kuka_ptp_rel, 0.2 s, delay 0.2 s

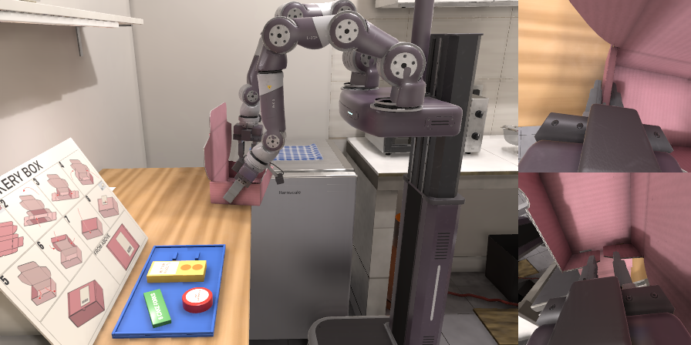R joints -13 35 45 78 -3 20 -66, 455 -104 974, 6 0 -100, 98 -16 6, 31. L joints -10 60 21 103 0 -40 0, 505 111 927, 59 -10 -80, -18 -98 0, 14. Torso joints 884. Base. Camera 430 1230 1378, -1 -95 -32, -100 2 -1

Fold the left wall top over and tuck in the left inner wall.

R: GRIP(32.0)
L: PTP_REL {A1 -0.01, A2 0.32, A3 0.01, A4 -0.32, A5 0.01, A6 0.00, A7 0.00}
L: GRIP(12.0)
